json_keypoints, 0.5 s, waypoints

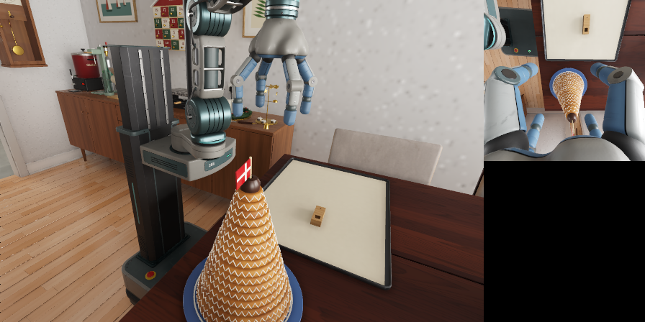R 477 -192 371, 0 0 -100, 75 -67 1, 129, tips 0 -74 157, 74 0 158, 0 74 157, -74 0 158. Base. Camera 684 -660 478, -46 78 -41, 85 52 4
{"arm": {"points": [476.4, -191.8, 491.0, 421.0, -142.6, 370.6, 532.6, -242.0, 371.4], "thumb": [0.0, -74.5, 157.2], "index": [74.2, 0.0, 157.9], "middle": [0.0, 73.9, 157.3], "ring": [-74.5, 0.0, 157.7]}, "base": [0.0, 0.0, 0.000]}

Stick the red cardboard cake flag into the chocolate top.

{"arm": {"points": [475.2, -184.5, 491.1, 419.2, -134.7, 371.1, 531.3, -234.3, 371.1], "thumb": [0.0, -74.7, 157.2], "index": [74.2, 0.0, 157.6], "middle": [0.0, 74.3, 157.3], "ring": [-75.5, 0.0, 157.6]}, "base": [0.1, 0.0, -0.001]}
